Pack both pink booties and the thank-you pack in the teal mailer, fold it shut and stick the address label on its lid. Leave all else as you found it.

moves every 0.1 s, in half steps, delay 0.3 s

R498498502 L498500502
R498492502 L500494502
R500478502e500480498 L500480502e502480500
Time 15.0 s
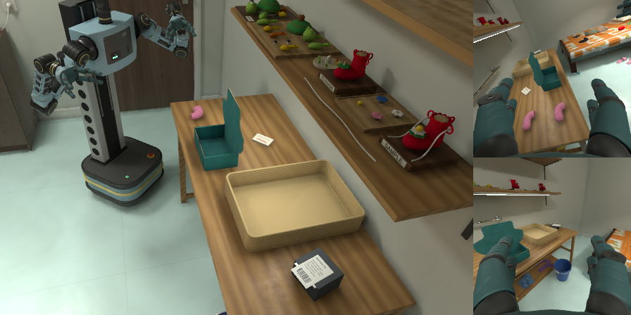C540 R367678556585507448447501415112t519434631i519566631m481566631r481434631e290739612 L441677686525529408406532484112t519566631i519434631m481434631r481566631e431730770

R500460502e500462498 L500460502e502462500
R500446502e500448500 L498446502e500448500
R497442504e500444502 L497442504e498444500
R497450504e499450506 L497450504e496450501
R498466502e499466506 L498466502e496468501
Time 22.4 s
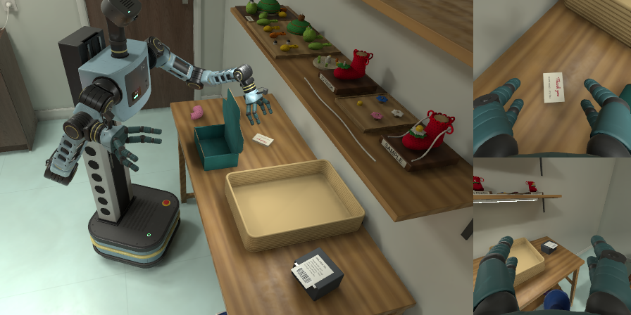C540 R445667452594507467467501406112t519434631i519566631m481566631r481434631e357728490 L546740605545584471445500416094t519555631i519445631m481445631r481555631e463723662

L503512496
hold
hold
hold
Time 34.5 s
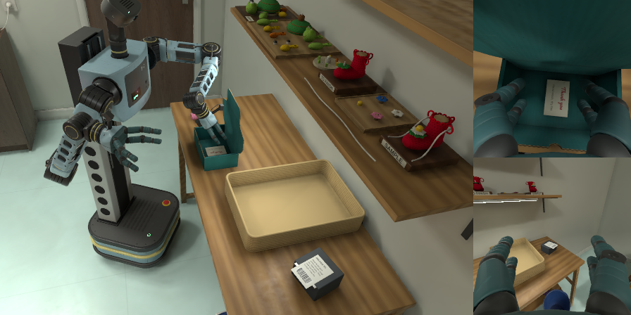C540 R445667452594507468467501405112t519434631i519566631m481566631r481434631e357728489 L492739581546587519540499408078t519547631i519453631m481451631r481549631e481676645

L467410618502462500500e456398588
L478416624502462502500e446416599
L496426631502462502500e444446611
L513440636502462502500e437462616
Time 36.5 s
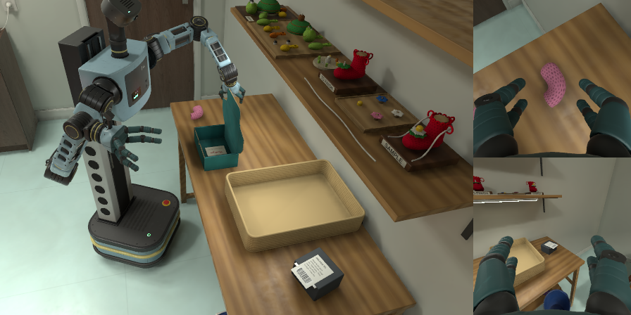C540 R445667452594507468467501405112t519434631i519566631m481566631r481434631e357728490 L510745659512587548597501475078t519547631i519453631m481452631r481548631e463671691

L500500502
L500500502
L499508504m500501500r500498500
L501530506502504500500
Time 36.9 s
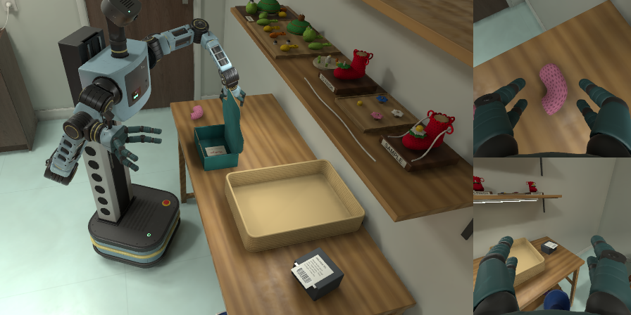C540 R445667452594507467467501405112t519434631i519566631m481566631r481434631e357728490 L511748660512587548597500477078t519547631i519453631m481452631r481548631e463672691

L504552511502508500500e504528499
L506566515e507534497
L505566517500506498500
L501556516
L500542512
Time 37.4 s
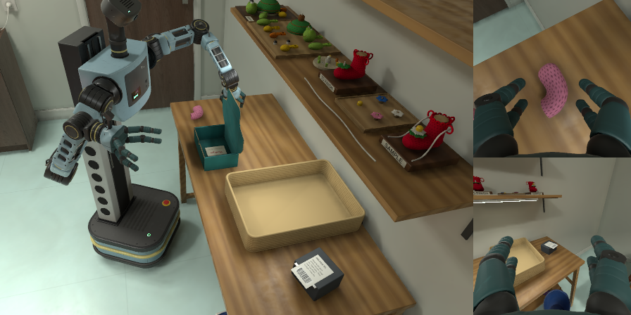C540 R445667452594507468467501405112t519434631i519566631m481566631r481434631e357728489 L511753661512586549597500475078t519547631i519453631m481452631r481547631e463675691

L499526508
hold
L500504502
hold
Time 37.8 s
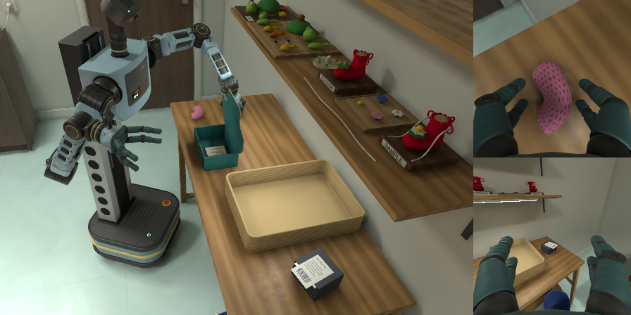C540 R445667452594507468467501405112t519434631i519566631m481566631r481434631e357727490 L512761663514586549596500473078t519547631i519453631m481452631r481547631e464678691

hold
Lt500491500i500509500m500510500r500491500
Lt500487500i500512500m500513500r500487500
Lt500487500i500512500m500513500r500487500
Lt500488500i500512500m500513500r500488500
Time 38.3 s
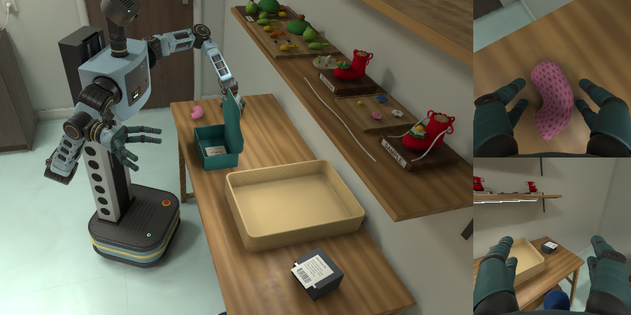C540 R445667452594507467467501405112t519434631i519566631m481566631r481434631e357727490 L512762663514586549596500473076t519546631i519454631m481454631r481546631e464679691

Lt500488500i500512500m500512500r500488500
Lt500488500i500512500m500512500r500488500
Lt500488500i500512500m500512500r500488500
Lt500489500i500512500m500512500r500488500
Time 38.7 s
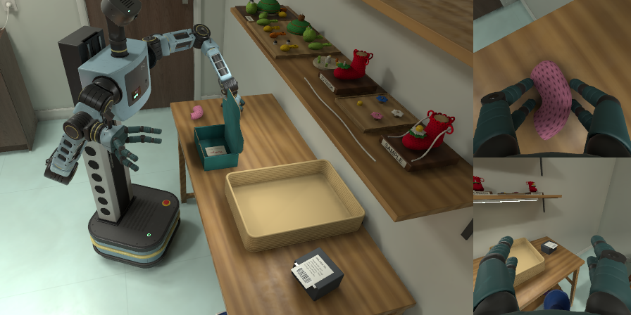C540 R445667452594507467467501405112t519434631i519566631m481566631r481434631e357727490 L512762663514586549596500473045t519530631i519468631m481469631r481531631e464679691

Lt500496500i500511500m500510500r500490500
Lt500496500i500505500m500505500r500495500
Lt500499500
Lt500495499i500506498m500505498r500494498
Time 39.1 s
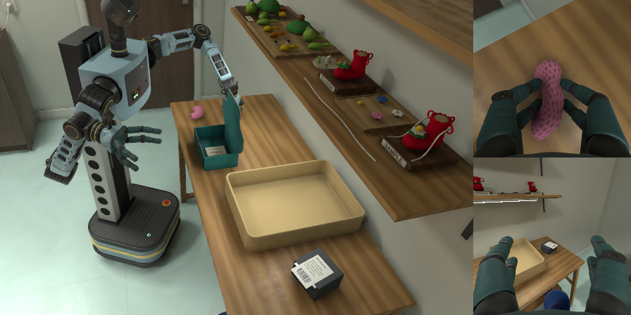C540 R445667452594507467467501405112t519434631i519566631m481566631r481434631e357727490 L512762663514586548596500473019t519517631i519481631m481481631r481519631e464679691

Lt500494498i500509497m500509497r500491497
Lt500494498r500491497
L498494500i500506498
L498476500r500497499
L493454495500504500500t500499500i500502500m500501500r500498500
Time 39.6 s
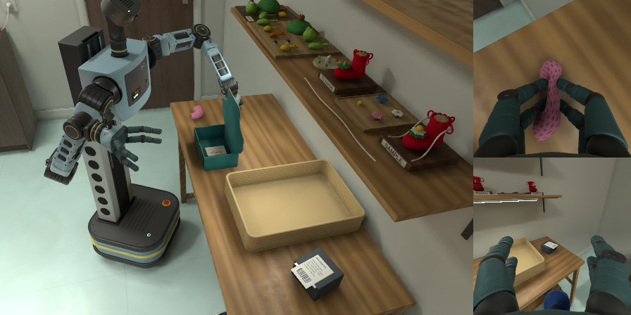C540 R445667452594507467467501405112t519434631i519566631m481566631r481434631e357727490 L512762663514586548596500473006t519512630i519489629m481489629r481511629e464679691

L475436482500514500500i500501500r500499500
L451432464500524500500m500500501
L424442442500530500500t500499500
L403458424500532500500i500501500m500501500
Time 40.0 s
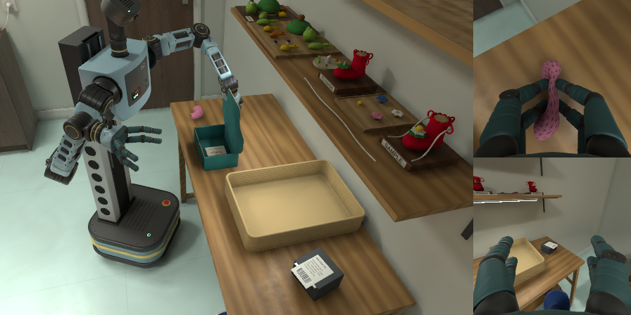C540 R445667452594507467467501405112t519434631i519566631m481566631r481434631e357727490 L511757663515586548596500471006t519512630i519489630m481489629r481511630e462677692

L393474410500532502500m500501500e513492484
L390482400500532502500i500499500m500499500r500500501e529490468
L395484394500532502500t500500501r500501500e547484443
L402484387500532502500r500501501e558488426
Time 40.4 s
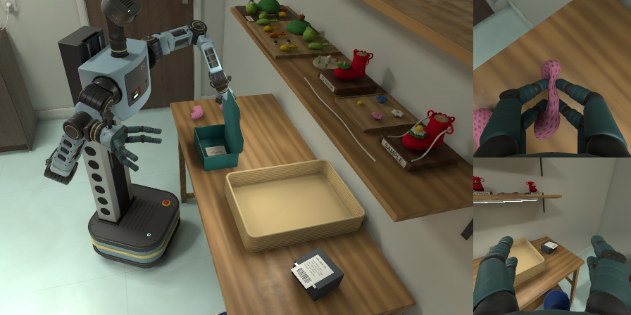C540 R445667452594507467467501406112t519434631i519566631m481566631r481434631e357727490 L499750652523586545590499456006t519512630i519489630m481488630r481511630e460675694

L417478382500532502500i500499500r500501500e566486403
L436472377500534502500e565484393
L459462372500536502500i500500501
L482456368500538502500m500500501
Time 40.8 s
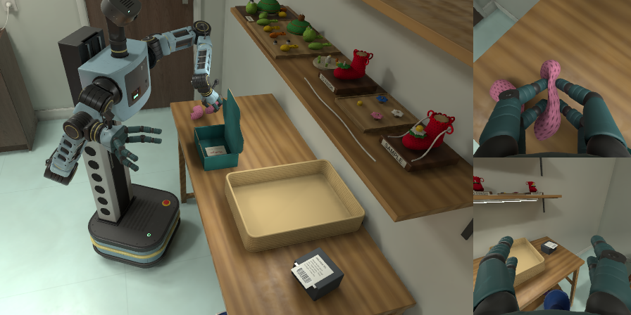C540 R445667452594507467467501406112t519434631i519566631m481566631r481434631e357728489 L484747635530586540581499441008t519512631i519488630m481487630r481512630e468673685

L505454367500540502500
L523458364498542502500
L534468364498542502500
L538480360498542502500r500500501
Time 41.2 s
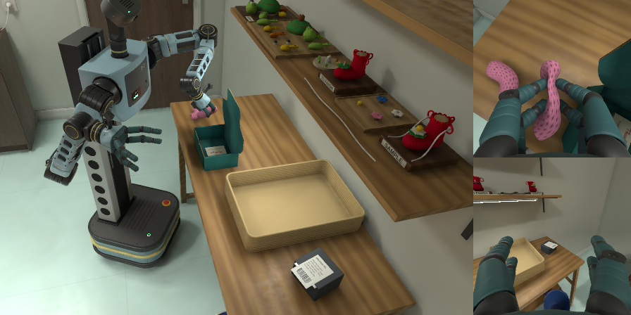C540 R445667452594507467467501406112t519434631i519566631m481566631r481434631e357728489 L481741615537586535568500427008t519512631i519487631m481487631r481512630e477670667

L538492360498542500500
L538500358498544500500
L538504360498544500500r500499500
L535504366498542500500t500499500
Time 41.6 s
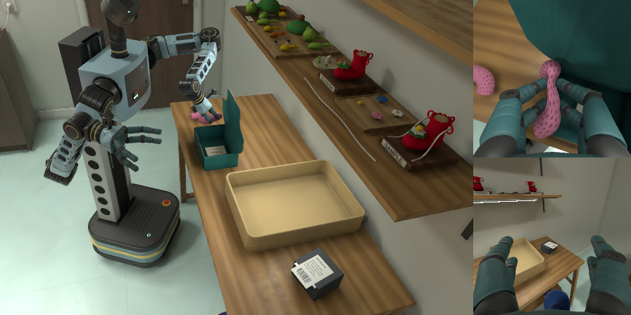C540 R445667452594507467467501406112t519434631i519566631m481566631r481434631e357728489 L487737594543587526550501414008t519512631i519487631m481486631r481513631e480668651

L531504381498536500500
L525504403496530499500
L516502436496520499500i500501500m500501500
hold
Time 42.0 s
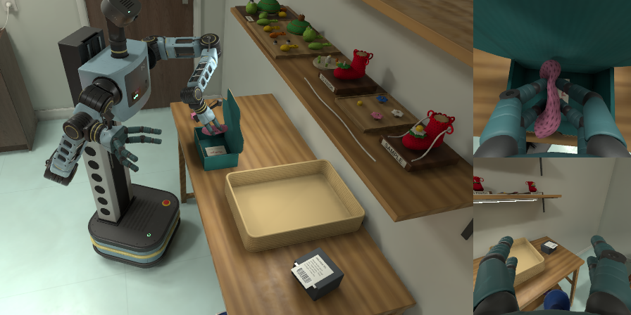C540 R445667452594507467467501406112t519434631i519566631m481566631r481434631e357728489 L492737573547587517531502405008t519511631i519487631m481486631r481513631e480670637

hold
hold
hold
L498500502
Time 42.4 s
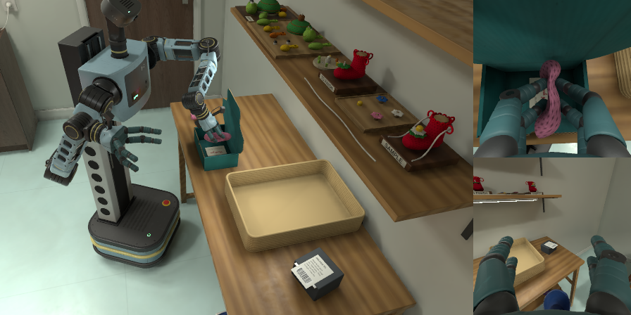C540 R445667452594507467467501406112t519434631i519566631m481566631r481434631e357728489 L495738565548587512523500403007t519511631i519488631m481487631r481513631e479671632

hold
Lt500499500
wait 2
L497524504i500501500m500501500r500498500
L497550504
L497576504e500532486
L500588502
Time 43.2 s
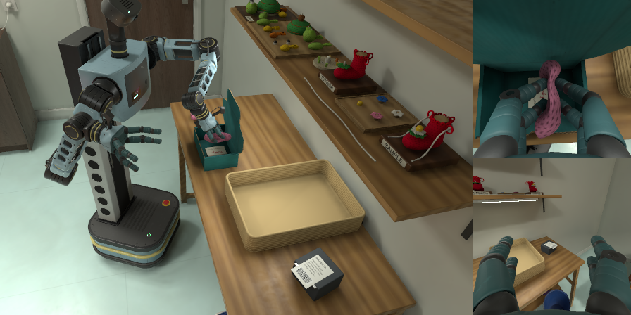C540 R445667452594507468467501405112t519434631i519566631m481566631r481434631e357728489 L495738565548587511522500403007t519511631i519488631m481487631r481513631e479671632

L498584502i500502499m500501499
L498572502t500499499
L498556502
L497542504t500499500i500501500
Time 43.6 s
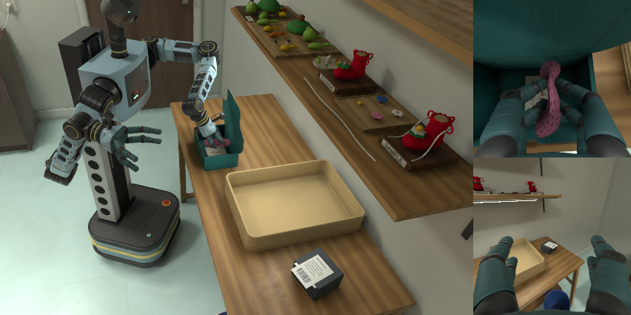C540 R445667452594507467467501405112t519434631i519566631m481566631r481434631e357728489 L495749565548587511523500403007t519511631i519488631m481487631r481511631e479676630

Lt500505501i500495501m500495501r500505500
Lt500515501i500485501m500485501r500515500
L500500502t500522500i500479500m500479500r500521500
L499492504t500518499i500482499m500479500r500519499
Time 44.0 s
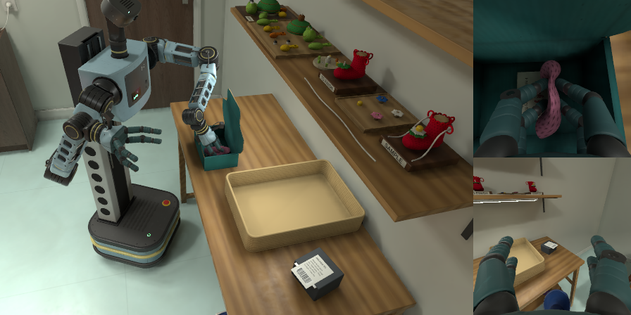C540 R445667452594507467467501405112t519434631i519566631m481566631r481434631e357728489 L494758565548587511522500403006t519511631i519488631m481488631r481511631e479680628

L499472504i500488499m500481499r500512499
L499448504m500489500
L497420506m500498500r500502500
L492402511t500506500i500494500m500497500r500506500
